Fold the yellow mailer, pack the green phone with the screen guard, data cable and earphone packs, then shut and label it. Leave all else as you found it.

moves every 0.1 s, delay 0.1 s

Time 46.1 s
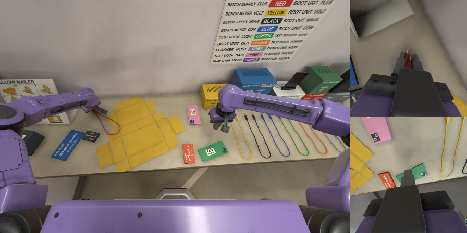C556 R546643331500600500600500501000e613569285 L365667381456584532559500581022e388573296 E500556

L472501515
L476501512501499501500
L481501510501499501500
L486502508501499501500
L491502505501499501500
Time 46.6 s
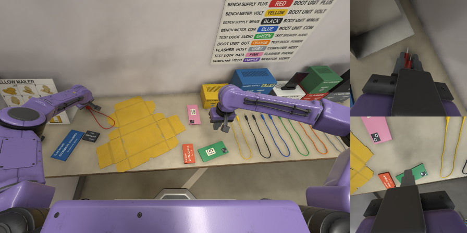C556 R546643331500600500600500501000e613569285 L354667387454583532557500582022e392580298 E500556

L496501502501499501515
hold
L500500500500500500500
L500500500
hold
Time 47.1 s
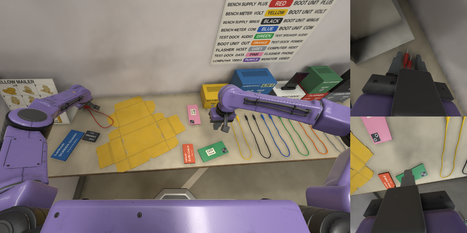C556 R546643331500600500600500501000e613569285 L352668388453582532556500583037e394582299 E500556

hold
L501498499
L506491496500501500500
L513482491499503499500
L524473484498505498500e472464480
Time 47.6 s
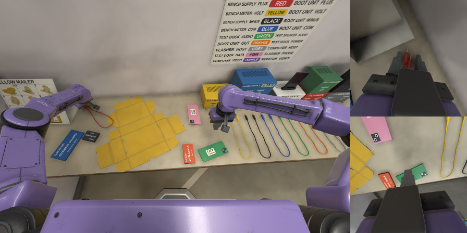C556 R546643331500600500600500501000e613569284 L354665387453582533557500582037e391577297 E500556

L533468476498506497500
L540465472498507497500
L543465469497508497500
L544466468497508497500
L542469470497507497500
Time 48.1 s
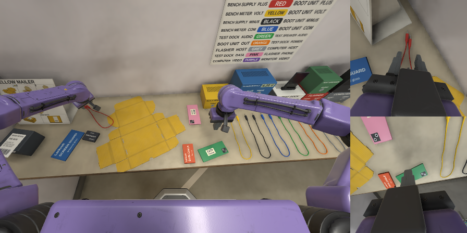C556 R546643331500600500600500501000e613569285 L370651376460585535566500575037e380564287 E500556

L529479480498505498500
L513490490
hold
hold
hold
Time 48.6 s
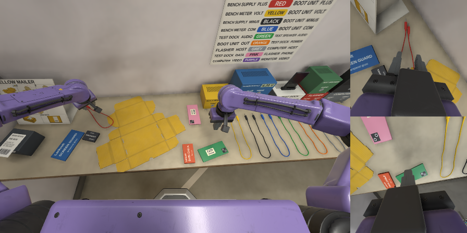C556 R546643331500600500600500501000e613569284 L379644369464586535570500571037e375558279 E500556

B500500501
B498500509
B494500523
B490500540
R497499499 L497500497500500499500 B488499554
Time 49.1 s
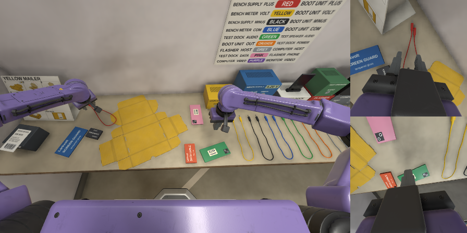C556 R546644331499600499600501501000e614569283 L378644369464586535570501572037e375558280 E500556

B486499564
B484499568
B483499567
B484499563
B487499555
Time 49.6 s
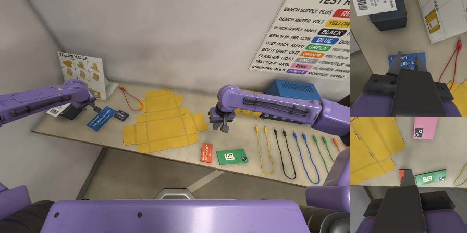C556 R546643332500600500600500501000e613569285 L378644369464587535570500572037e375558278 E500556

B490499543
R501500501 B493500527
L502500502 B497500511
R503500500 L503500502e500504501
Le500503501
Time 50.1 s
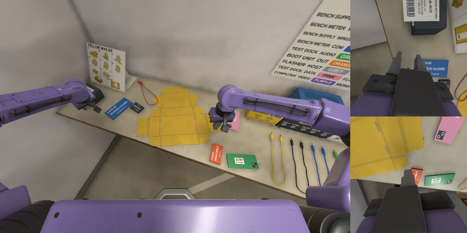C556 R546643332500600500600500501000e614569285 L379644369465587535570500571037e375558279 E500556

hold
hold
hold
hold
hold
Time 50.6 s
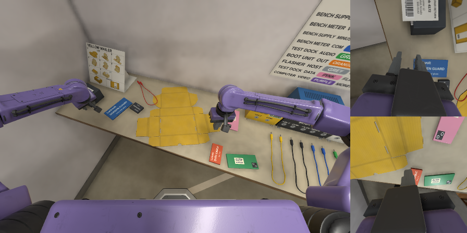C556 R546643331500600500600500501000e614569285 L379644369464587535570500572037e375559279 E500556

R491501500 L520500490497504499462
R481501499 L539500479494508498500
R475501498500499500500 L552500472492511498500
R474501498 L553500470491512498500e501493499
R474502499 L554500470491512498500e503496503
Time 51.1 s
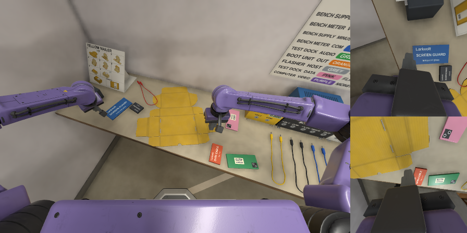C556 R540644331500600500600500502000e610568288 L393644361469590532577503564000e374557278 E500556

R474503499 L555500471491512497500
R475504499500499500500e482503515 L555501471491512497500
R476505499e484504513 L555500471490512497500
R478507499e484506512 L555500471490512497500
R481511499 L555500471491512498500
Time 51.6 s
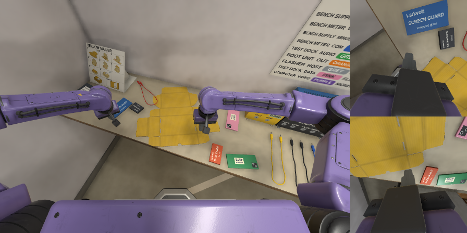C556 R528645331500600499600500503000e602568296 L418644348478595524588508547000e377554280 E500556

R486516500501499500500 L555500471491512498500
R490521501 L554500471491512497500e522491521
R492523501500499501500 L554502471490512497500e522495522
R493523500500499501500 L553507472490512497500e525500524
R495523501 L548520476489513497500e525509526
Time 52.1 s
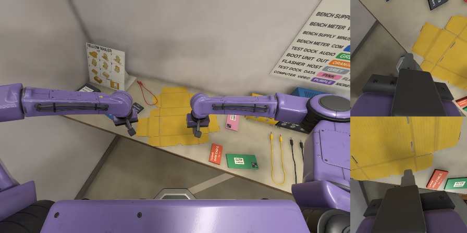C556 R522654331500600499600500504000e596572300 L443645334485598513595511528000e386550289 E500556

R496522500 L540534482489514496500
R497522501500499500500 L526545490490514496500
R497521501e494514502 L514546497492512497500
R498514500 L505533500495507498500
hold
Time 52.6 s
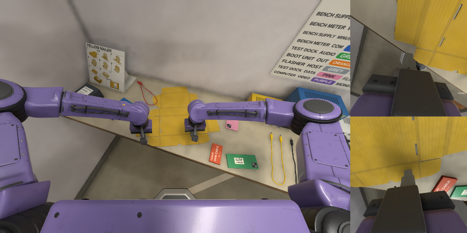C556 R520664331500600499600500505000e592578301 L456661328490600500599510507000e397557300 E500556

R500500500 L501503500500501499500
hold
hold
R500508500 L500512499
R500516500 L499523499e503514504
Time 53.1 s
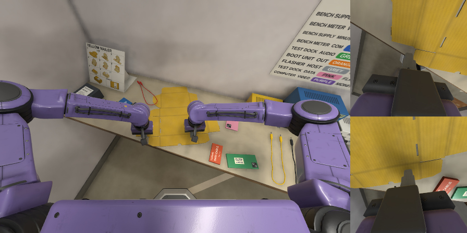C556 R520666332500600500600500505000e592579302 L457664328491600500599509505000e399561302 E500556

R500519499 L500524499e505516505
R500516499 L503516500
R500509500 L508507500
L511502500
L510497501
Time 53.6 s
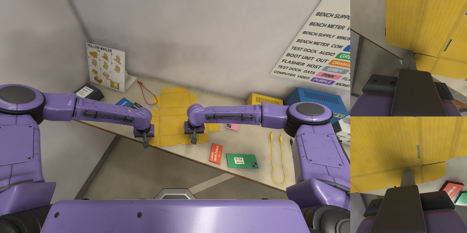C556 R520670332500600500600500505000e591582303 L458671329491600500599509505000e401565304 E500556

L507491502
L507485502500499498500
L509482502500499496500e492493495
L513480502500500494500e490494494
L516479502500500492500e491494494
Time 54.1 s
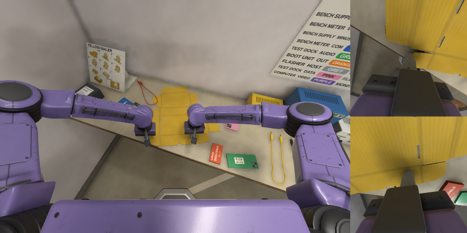C556 R521670332500600500600500505000e592582302 L460665328492600500600508506000e402562304 E500556

L523480503500500490500e495495496
L530484503501500490500e499498499
L536493504501500491500e508503505
L537501504500500493500e514508509
R500507499 L535507504500500494500
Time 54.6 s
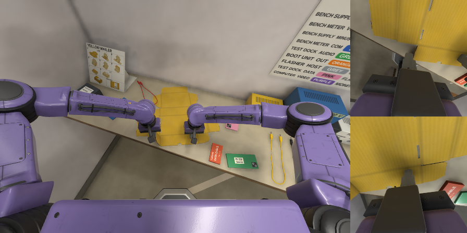C556 R520670332500600500600500505000e591582302 L471658329505600501600495505000e400560303 E500556

L531511503500500495500
L527518502500500498500
L521523502500500502500
L514525502500500503500e524516510
L508523501500500503500e515514506
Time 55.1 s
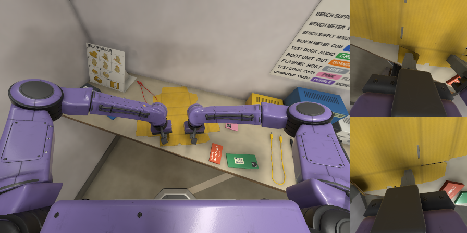C556 R520670332500600500600500505000e591582302 L484665330507600500600493505000e411565308 E500556

L503515501
L499505503500500501500
L491495515499500502500
R499505501 L481485529499500503500
R499493509 L471483543500500504500e489493496
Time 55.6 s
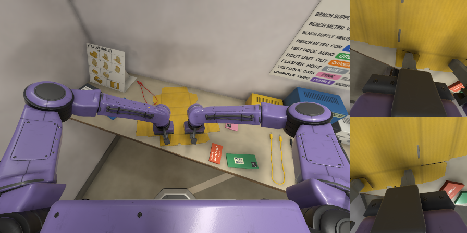C556 R520670332500600500600500505000e591582302 L482667334503600500600497506000e414567310 E500556

R498482520 L467489547500500504500e491500497
R497481536 L464496548500500505500e495507499
R497489545e482500508 L463498547500500505500
R497497551e475506510 L463498546500500505500
R497500552e473509509 L462499545500500504500
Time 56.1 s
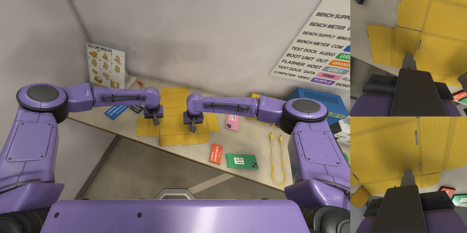C556 R519665345500600499600500505000e587580304 L468664354497600500600503505000e412568309 E500556

R496500553e470509508 L464499543500500504500
R496500552e465509508 L467499539500500504500
R496500549e461509507 L479499525
R497501544e459510505 L490502511
R498508528 L499512502
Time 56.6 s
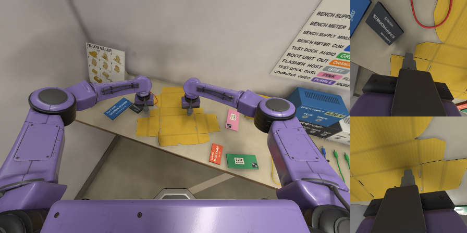C556 R518665371500600498600500505000e568585308 L454663370492600499600508505000e414573309 E500556

R499515513 L501522500
R500518503 L502523500
R501516501 L503517500
R500510500 L508508500
L511502500
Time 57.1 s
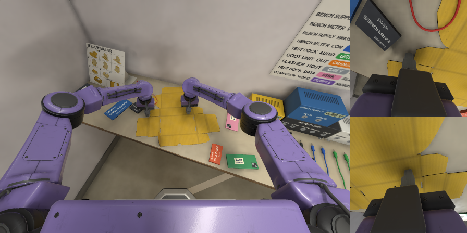C556 R518671375500600500600500505000e562589309 L454671371491600499599509505000e417578310 E500556

L511497501
L507491501
L507485501500500498500
L508483501500500497500
L512481502500500495500e492494498
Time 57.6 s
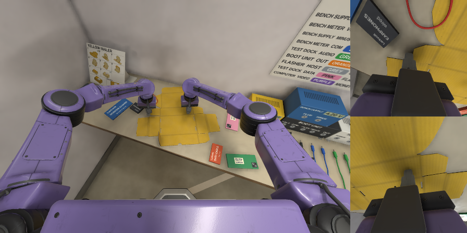C556 R518670375500600500600500505000e562589309 L457667371491600500599509506000e419576311 E500556

L516480502500500493500e491493497
L523481502501500490500e493495499
L530484503501500489500
L536493503500500491500
L538502504500500493500
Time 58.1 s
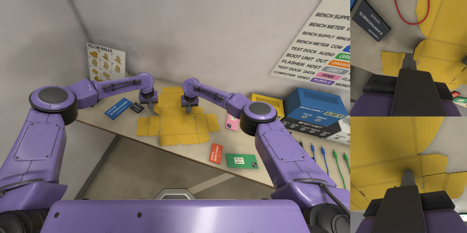C556 R518670375500600500600500505000e562589309 L467658372504600501600496506000e417572311 E500556

L536508504500500494500
L532512503
L527518502
L521524502500500502500e526517502
L513526502500500503500e521519500
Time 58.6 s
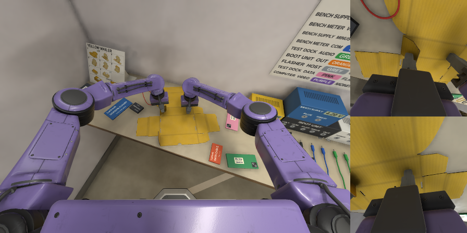C556 R518670375500600500600500505000e562589309 L480663372509600500599491506000e425576312 E500556

L507524502500500503500
L503515501500500502500
L500505499
L493495485500500502500
R499505498 L483485470499500504500
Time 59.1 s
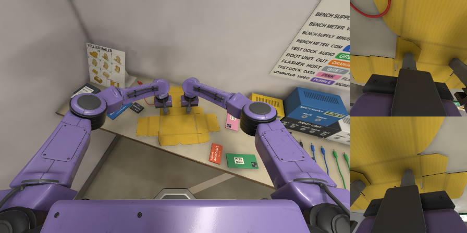C556 R518670375500600500600500505000e562589309 L483669373505600501600495506000e432581312 E500556

R500494491 L468483462499500504500e452467495
R501482481 L457489463499500504500
R502480468e539483498 L448495468499500504500e451482486
R504488458500500500500e541487495 L443496474499500505500e453486484
R504497453e537491493 L440497479499500505500e456490482
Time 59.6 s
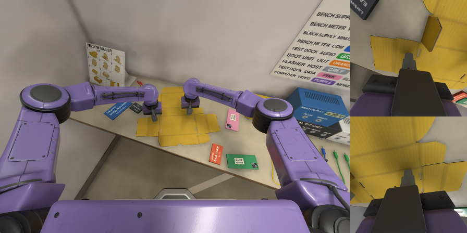C556 R518665366500600500600500505000e571584308 L465664356499600501600501506000e413569309 E500556

R503499458e529492493 L439498482499500505500e460491480
R502500472 L441499483499500505500e463492478
L447499485499500504500e468494479
L465499490e479496485
R500500499 L484500495e491498493
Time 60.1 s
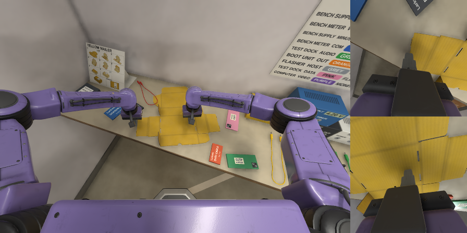C556 R519665353500600500600500505000e583582306 L439663349492600500600508506000e394565299 E500556

Le499499499
L500500500
hold
R500501500 L500502500
R500508500 L500512501
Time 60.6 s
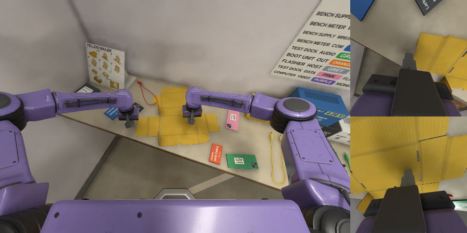C556 R519665353500600500600500505000e582581306 L437663348492600500599508506000e391564297 E500556

R501516501 L501522503
R501519501 L502523503500501501500e508514507
R501516501 L504516502e507512506
R500509500 L508508500
L511502500
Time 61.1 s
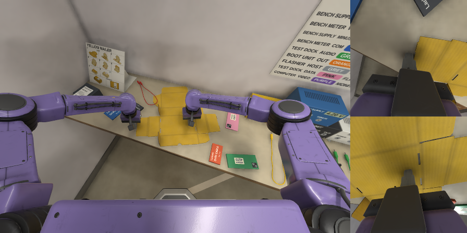C556 R519670353500600500600500505000e581584306 L438670349491600500599509505000e394568300 E500556

L511498501
L509493501
L507488501500500498500
L508486501500500496500
L509485501500500495500
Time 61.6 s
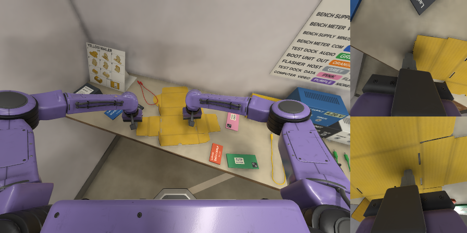C556 R520670354501600500600499505000e581584306 L441667350491600500599509505000e396566301 E500556

L510485502500500494500
L512484502500500491500
L515485502501500489500e486502490
L518486502501500487500e486504490
L520489502501500487500
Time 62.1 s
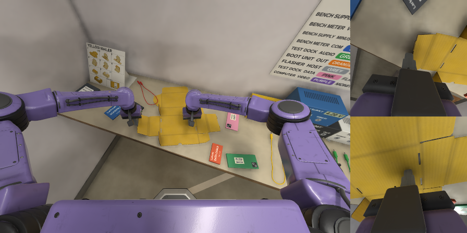C556 R520670354501600500600499505000e581584307 L444660350503600501600497505000e391566298 E500556

L522494502500500488500
L523499502500500491500
L524506502500500496500
L523507502
L521500502
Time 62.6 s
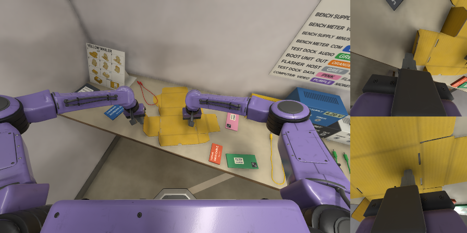C556 R519670354500600500600500505000e581584306 L453659350514599501599486505000e390567298 E500556

L519489502500500498500
L520482502
L522482502500500497500e505496503
L527485503
L530489503
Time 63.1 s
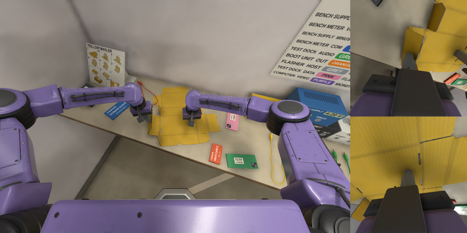C556 R519671354500600500600500505000e581584306 L464653350517599501598483505000e396565301 E500556

L532495504
L532500503
L531506503e523505512
L529510503e522509511
L527514503500500499500
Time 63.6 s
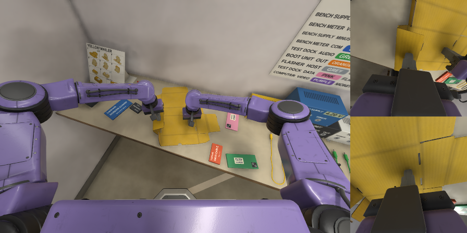C556 R519670354500600500600500505000e581584306 L477652351517599501598483505000e404563306 E500556

L524516503500500498500
L515513502
L505506501
L494493501
L487481500499500501500
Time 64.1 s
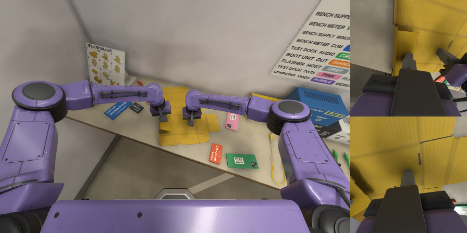C556 R519670354500600500600500505000e581584306 L484655352519598501598481505000e411566309 E500556

L482473500499500502500e486484493
L481469500500500503500e484482491
L485465498500500504500e489479492
R502505499 L493463492499500505500e495476493
R512494494500500499500 L505474474499500505500e499477494
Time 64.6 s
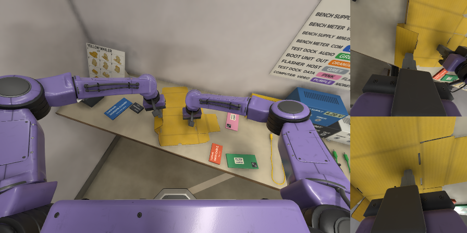C556 R519670354500600500600500505000e581584306 L478641350514599501599486505000e406557305 E500556

R525484488500500498500 L514490457499500505500e503480496
R537479480500500497500 L518507447499501506500e509486500
R542484473500500496500 L518519450499500506500e516494505
R545491469500500496500 L513538468500500506500e521508511
R544496469500500496500 L507553487500500505500e523521514
